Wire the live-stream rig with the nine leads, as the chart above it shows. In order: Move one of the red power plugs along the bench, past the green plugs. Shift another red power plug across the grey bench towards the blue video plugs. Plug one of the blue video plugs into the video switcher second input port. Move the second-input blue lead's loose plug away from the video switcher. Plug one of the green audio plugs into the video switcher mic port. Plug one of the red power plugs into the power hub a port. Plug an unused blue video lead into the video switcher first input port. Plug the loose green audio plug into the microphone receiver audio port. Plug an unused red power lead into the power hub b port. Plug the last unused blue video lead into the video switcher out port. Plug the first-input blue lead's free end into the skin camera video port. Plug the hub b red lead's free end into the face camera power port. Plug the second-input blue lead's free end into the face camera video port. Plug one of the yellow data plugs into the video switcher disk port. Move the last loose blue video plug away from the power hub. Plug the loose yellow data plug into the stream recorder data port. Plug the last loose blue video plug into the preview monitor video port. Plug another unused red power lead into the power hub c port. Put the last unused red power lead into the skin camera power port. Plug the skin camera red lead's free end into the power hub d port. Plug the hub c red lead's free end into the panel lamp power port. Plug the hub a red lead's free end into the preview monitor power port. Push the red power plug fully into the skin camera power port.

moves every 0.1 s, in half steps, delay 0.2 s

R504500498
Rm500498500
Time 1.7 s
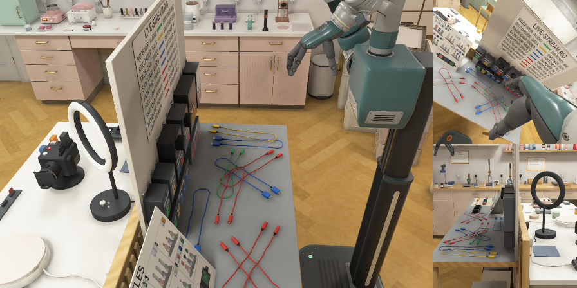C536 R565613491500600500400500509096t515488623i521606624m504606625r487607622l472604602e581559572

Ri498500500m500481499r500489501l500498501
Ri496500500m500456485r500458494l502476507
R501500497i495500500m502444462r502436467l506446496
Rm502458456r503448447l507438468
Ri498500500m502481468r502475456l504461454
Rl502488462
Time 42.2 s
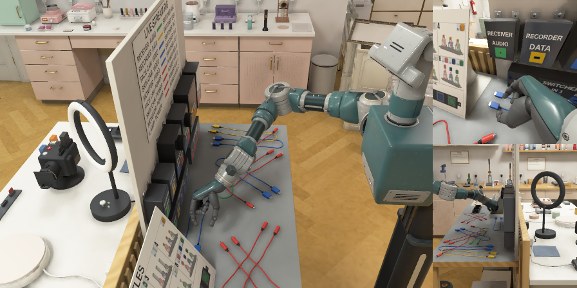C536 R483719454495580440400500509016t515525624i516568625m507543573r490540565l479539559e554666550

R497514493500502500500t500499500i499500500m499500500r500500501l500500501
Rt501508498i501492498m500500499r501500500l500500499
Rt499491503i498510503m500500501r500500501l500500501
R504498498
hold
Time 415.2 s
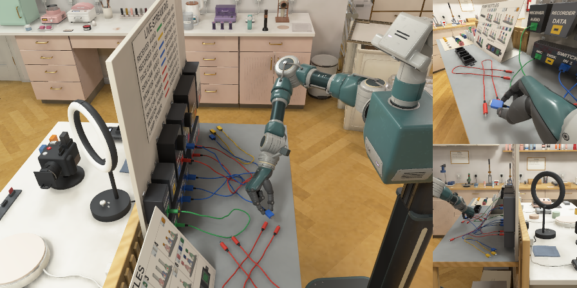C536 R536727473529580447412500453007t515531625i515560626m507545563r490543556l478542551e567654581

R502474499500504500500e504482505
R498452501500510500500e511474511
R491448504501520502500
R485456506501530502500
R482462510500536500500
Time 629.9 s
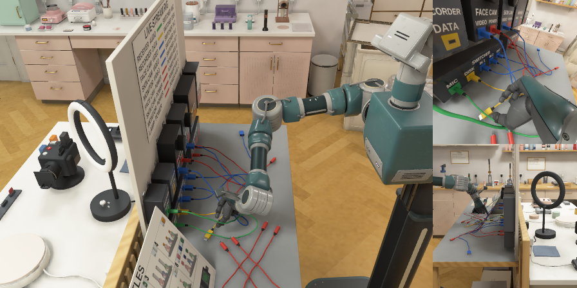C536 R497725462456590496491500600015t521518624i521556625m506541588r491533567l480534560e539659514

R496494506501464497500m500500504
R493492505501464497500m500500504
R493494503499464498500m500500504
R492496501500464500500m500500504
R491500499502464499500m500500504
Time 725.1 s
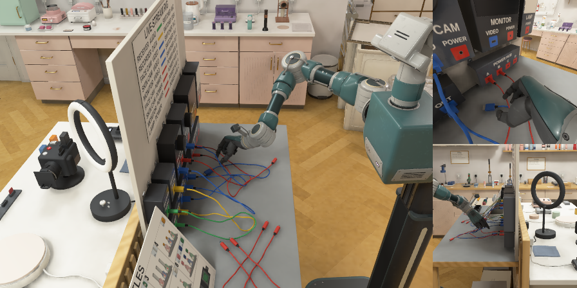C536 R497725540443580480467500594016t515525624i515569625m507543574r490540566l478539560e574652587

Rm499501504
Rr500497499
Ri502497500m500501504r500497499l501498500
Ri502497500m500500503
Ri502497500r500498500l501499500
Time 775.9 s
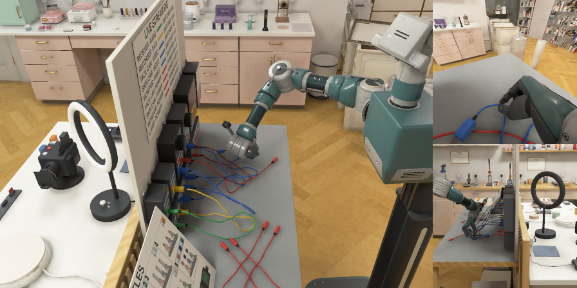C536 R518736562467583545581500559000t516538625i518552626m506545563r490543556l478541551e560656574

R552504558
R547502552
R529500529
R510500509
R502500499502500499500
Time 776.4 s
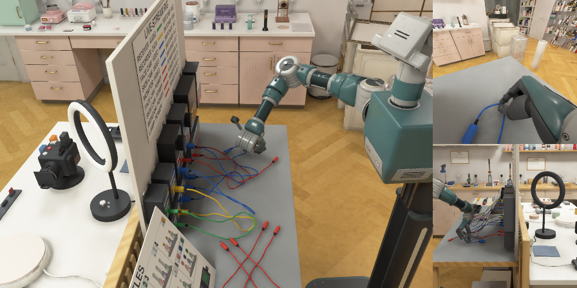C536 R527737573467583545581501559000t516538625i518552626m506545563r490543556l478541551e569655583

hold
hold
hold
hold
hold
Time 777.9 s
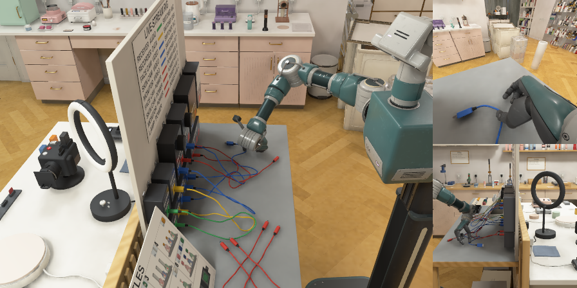C536 R528737574467583546581500559017t515525624i515569625m507544574r490541563l479539559e571654584

R482474510503472501500r500499501
R479488511503468501500
R479494511503466503500r500499501
R480494510502468504500
R484494509502470504500
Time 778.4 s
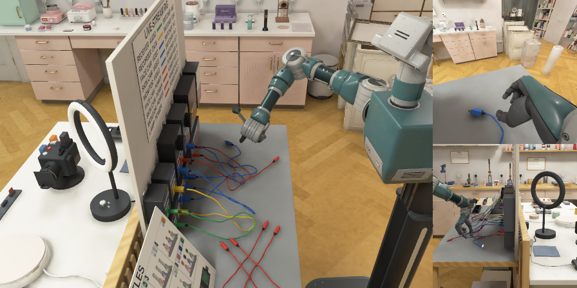C536 R524727576458582539567500574016t515525624i515569625m507543574r490540565l478539560e575649588

R484494509502474504500
R487496505501478502500
R491496504501484502500
hold
hold
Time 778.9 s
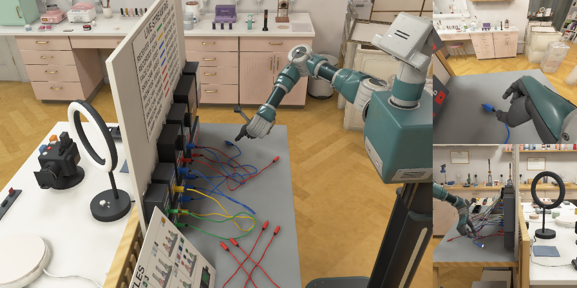C536 R518726579447580528546500589016t515525624i515569625m507543574r490540566l478539560e581647591

hold
R497510514500510500500t500501500i500499500
R493520529500520500500t500505499i500496499m500500499r500500499l501500499
R489526537500526500500t500502500i500499500m499500500r500501500l501500500
R489528537500528500500t500502500i500499500r500501500
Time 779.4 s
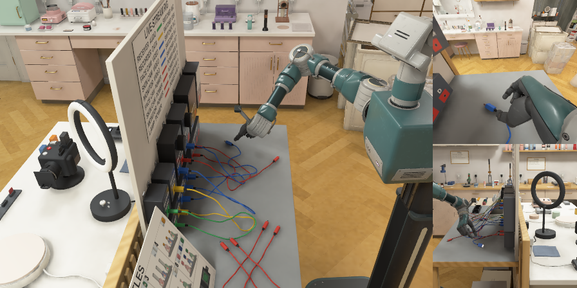C536 R517726580446580527545500589016t515525624i515569625m507543574r490540566l478539560e581648592

R492534527500522500500t501505499i501495499m500500499r500500499l500500499
R492534512500514500500t500499500i499500500m500500501r500500501l499500500
R492522497t500504499i500497499m500500499r500499500l500500499
R489506485t499498501i499502501m500500501r500500501l500500501
R488500481t500501500i500499500l501500500
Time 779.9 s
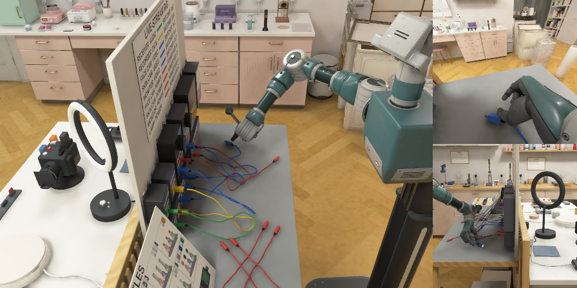C536 R514735588453580537562500578008t516530624i516564624m506543573r490540565l479539559e575651588

R488500481t501505499i501495499m500500498r500500498l501500499
R490502482t500498500i500499500m500501500r500501500l501500500
R491502484m500500501r500500501
R492502486t499494501r500500501l500500501
R492504486t498494502m500500501
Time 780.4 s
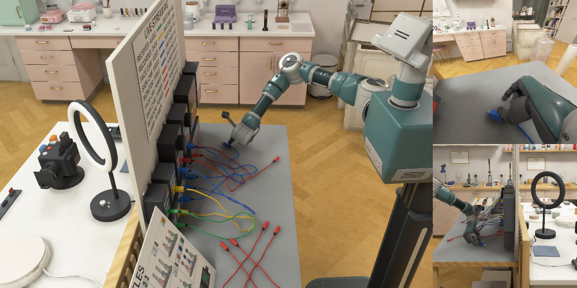C536 R511736585453580538563500578005t516533623i516563624m506543573r490540565l479539559e571653585

R493508488t497493502
R494510490t496491502
R495512493t495490502
R498508494
Rt499499500
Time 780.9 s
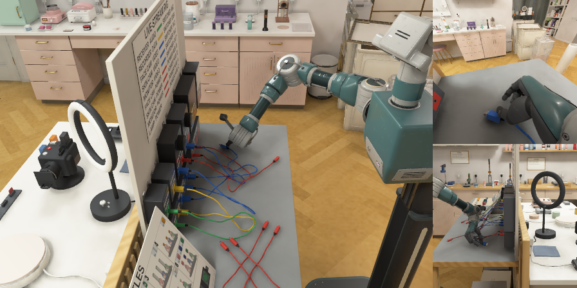C536 R509737582453580538563500578009t517530624i515565625m506543574r490540566l479539560e568654582

Rt499499500
hold
hold
Rt498499500
R504498498t499502500i500499500
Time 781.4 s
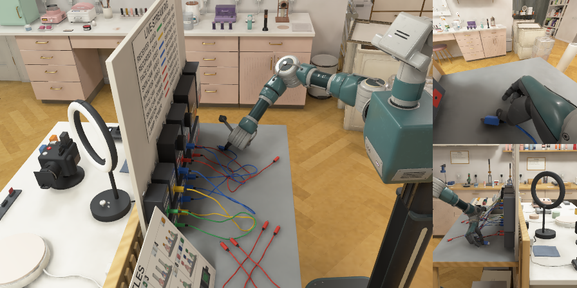C536 R508738581453580538563501578011t516528625i515565625m506543574r490540566l479539560e568654582

R504490500502498499500t499505499i500498500m500500499e501492502
R504478500502494499500t500509497i501493498m500500497r500500498l500500498e504484505
R503470501500492500500t501513496i501488497r500500497
R502470499500492500500t500498501i499501501m500500501r500500501l500500501
R491478493500482500500i499505502r500500502
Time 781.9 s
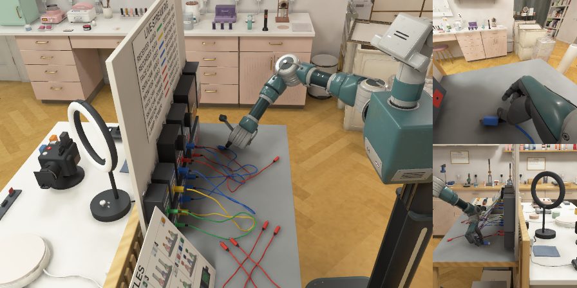C536 R508736582453580537561500579006t515532624i516563625m506543573r490540566l479539559e568652582

R479484485500474500500r500500502
R476492480500480500500
R482500477
R489506483
R496510491
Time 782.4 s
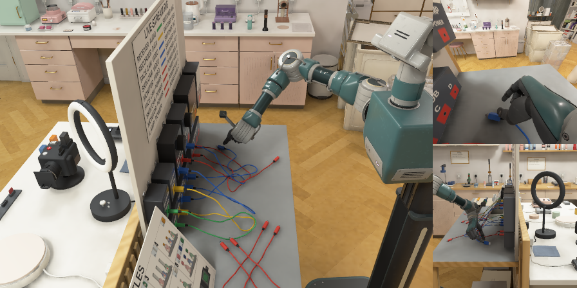C536 R505731580448580530549500587007t515531625i515563625m506543574r490540566l479539560e570649584

R500510496
R503510497
R500508494
R498508490
R498508490
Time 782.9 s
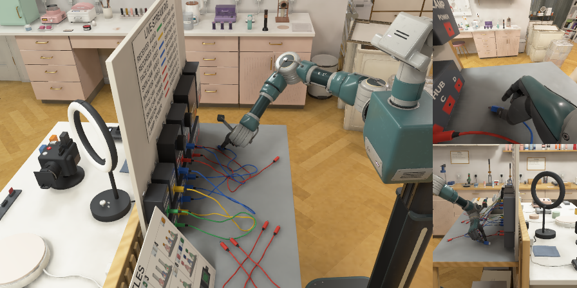C536 R503734577448580529548500588008t515530625i515563626m506543574r490540566l479539560e568651582

R497510493
R497510493t499500499
R499508492
R500506496
R501508497
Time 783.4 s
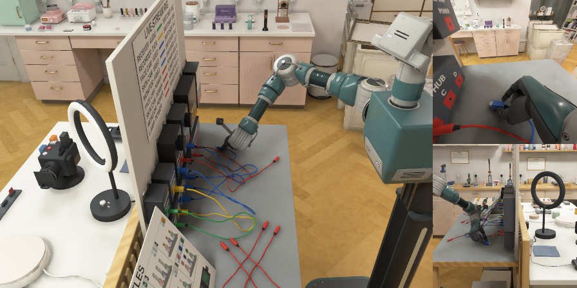C536 R501737575448580529548500588008t515530625i515563626m506543574r490540566l479539560e565652580

R501506497
hold
Rt500501501
hold
R502500499499500503500
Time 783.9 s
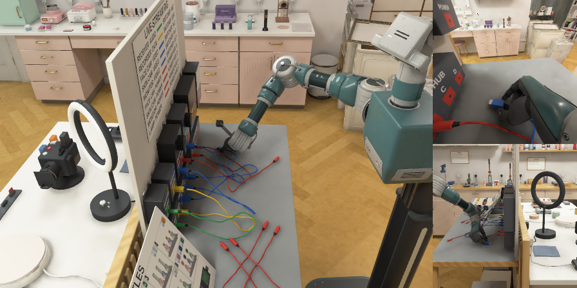C536 R501738574448580529548500588009t515530624i515564626m506543574r490540566l479539560e565653579

R501498502493498505500i500499499
R499498503488496507500
R498496505484494509500
R500494504482494510500
hold
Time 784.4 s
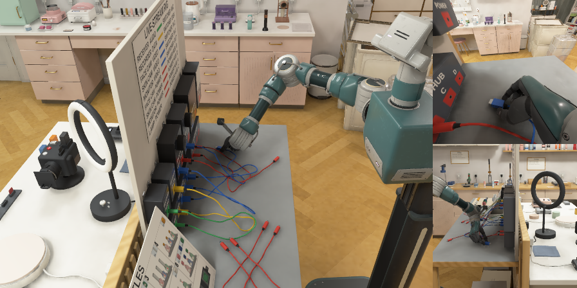C536 R501738575445580526547504588009t515530625i515564625m506543574r490540566l479539560e567653582

R499496498i499500500
hold
Rt499501499
hold
hold
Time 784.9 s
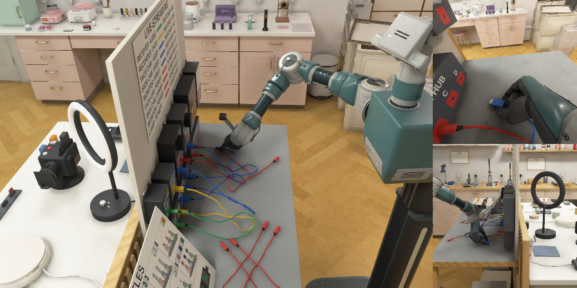C536 R500738575441579516544515589009t515530625i515564625m506543574r490540566l479539560e571652585

Ri500499500
hold
Rt500499500i499501501
Rt500498500
R501498497494500502500t501498500i500502500
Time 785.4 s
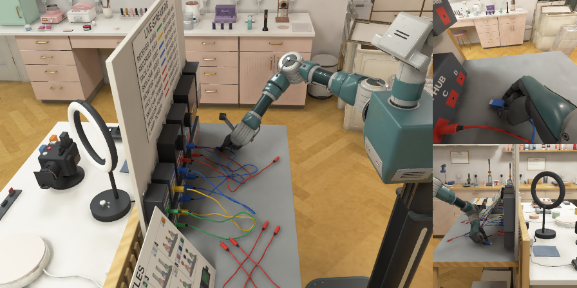C536 R500738575441579516544515589009t514530624i515564625m506543574r490540566l479539560e571652585

R501496502484500509500
R500496504477500512500
R499496507475500513500
R500496504480500510500
R501496502490500506500
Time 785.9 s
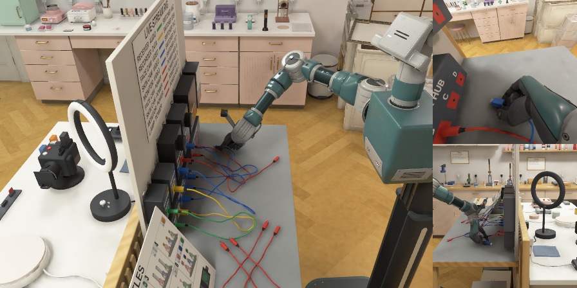C536 R500737576437577509543525587012t515528624i515566625m506543574r490540566l479539560e575652588

hold
hold
hold
hold
R503498501490502506500
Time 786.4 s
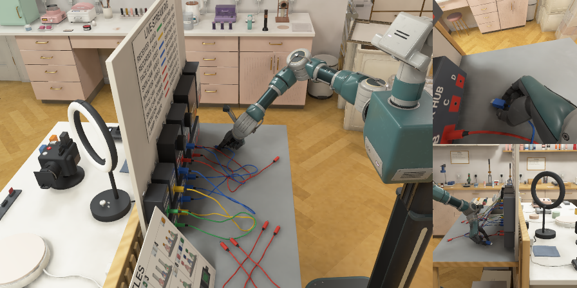C536 R499737576434575502542535584012t515528624i515566625m506543574r490540566l479539560e580651591

R502498504479504511500
R500498506473506513500
R500498504474504515500
R501498502483502511500
hold
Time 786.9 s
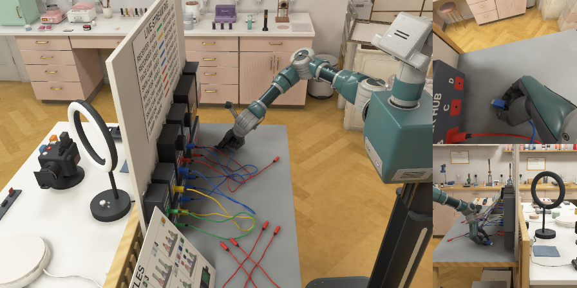C536 R499736577429570494541548577012t515528624i515566625m506543574r490540566l479539560e584652593

hold
hold
hold
hold
R502500499500504500500t500504500i500496500
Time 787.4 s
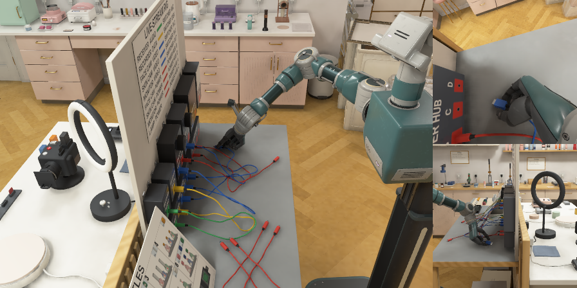C536 R498736577425566490539556573012t515528624i515566625m506543574r490540566l479539560e588652595

R502500499500508500500t500505500i500495500
Rt500505500
R502498499500506500500t500501500i500498500
Rt500504498i501494498m500500499r500500499l500500499
Rt501509497i502490497m500500497r500500497l501500497
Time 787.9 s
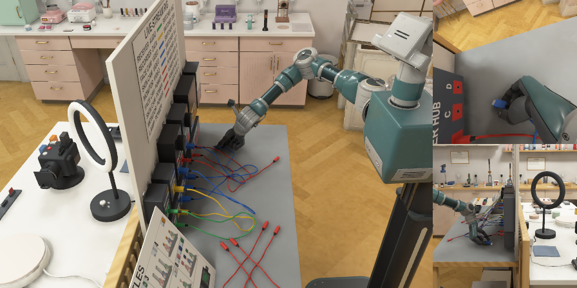C536 R498736577425566492542556571008t515530625i515563626m506543574r490540566l479539560e587652594

Rt501511497i502488496
R503498497504500498500t501511497i502490497m500500497r500500497
R500500496512500493500t501511497m500500497r500500497l501500497e476494488
R499500492524500486500i501490497m500500497r500500497
R496500491531500481500m500500497r500500497
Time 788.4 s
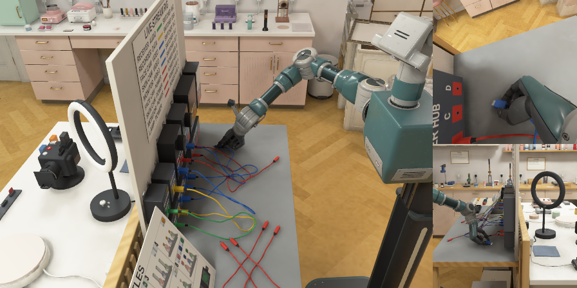C536 R498736577426567494544555571006t515531624i516561625m507544571r490540563l479539557e586652594

R496500491531500481500m500500497r500500497l500500498
R499502492531500481500
R499504492531500481500m500500497r500501497l500500498
R500502494529502481500
R500502494527502482500m500500497l500501498
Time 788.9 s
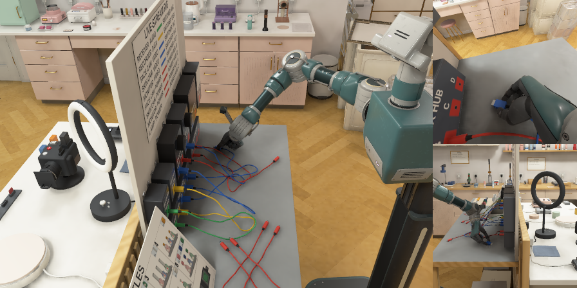C536 R498737577435576510549531581006t515531624i515561625m507544567r490540560l479539554e573652587

R500504494524500486500
R500504496521500487500m500501498r499501499
R501500497512500493500
Rr499501499l500501500
hold
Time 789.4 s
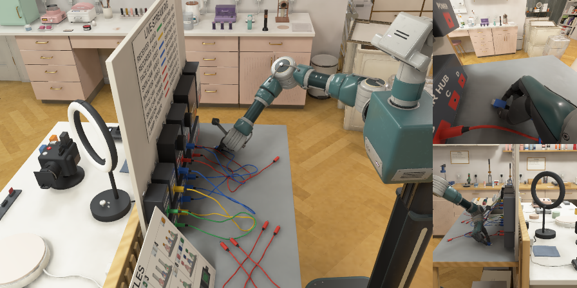C536 R498738576448580530552503585006t515531624i515561625m507544563r491541557l479540552e563654577

hold
R502504499t501510497i501491497r500502499l500501499
R502506499t501509498
R502506499
R502508499t500508498i501492498
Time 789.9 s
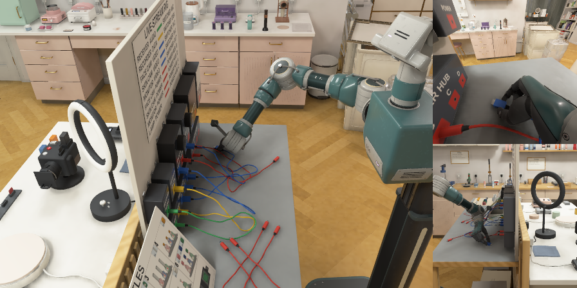C536 R498738576449580533552499585007t515531624i515561625m507545563r490542556l478541551e562654577

hold
Rt499508498
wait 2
R500504500501500497500t499514496i502486495m500500501r500499501l501500501
R500502500503500497500t500522493i504479492
R502500499t501523492i504478491
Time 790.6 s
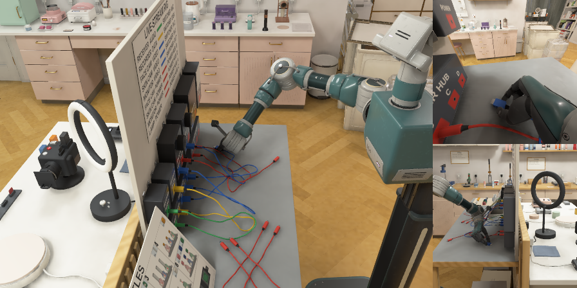C536 R498738576449580533552499585007t517531624i515561625m507545563r490543556l478542550e562654576

R502498499i504478491
R504492498i503477491m500500499r500501499
R506484498
R512472497499496503500
R516460498499492503500
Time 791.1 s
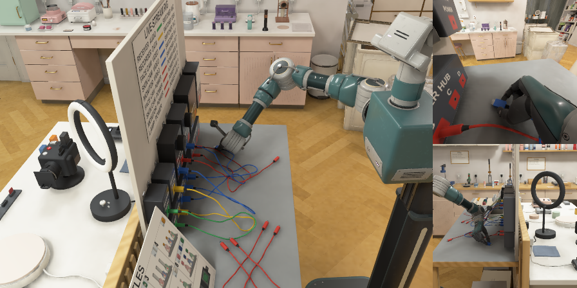C536 R498738576450580533552497585006t516532624i515561625m507545563r490543556l478542551e562654576

R523448497496488502500
R522444495496486502500
R516462496498490501500e526476522
Re506486504
hold
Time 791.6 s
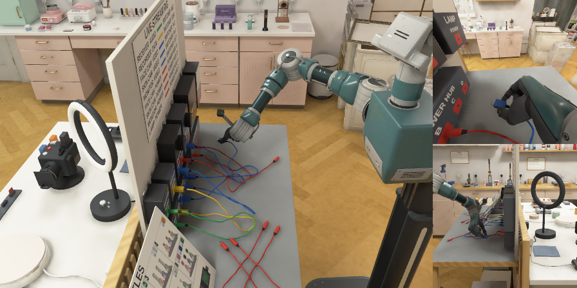C536 R502727576447580527545500589006t516532624i515561625m507545562r490543556l478542551e569648583

hold
hold
hold
R501476491501494502500
R498450484501486502500
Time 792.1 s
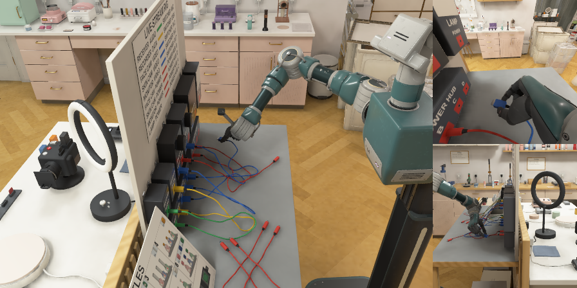C536 R502726575446580526544500590006t516532624i516561625m507545562r490543556l478542551e570646584

R494428474501480502500
R492418471501476502500
R477416466501472502500
R464422465501472502500
R451438466500474500500
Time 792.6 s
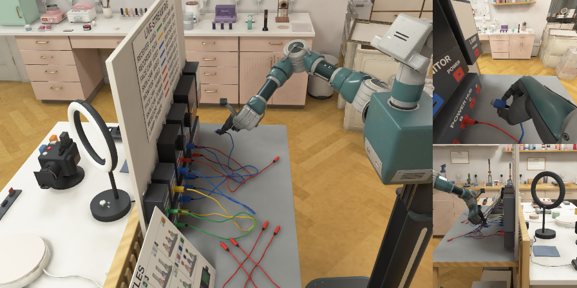C536 R501712571442579519531500595006t516532624i516561625m507545562r490543556l478542551e574641587

R445454471500478500500
R447472481500486500500e480482484
R458484492499492503500
R477494497
hold
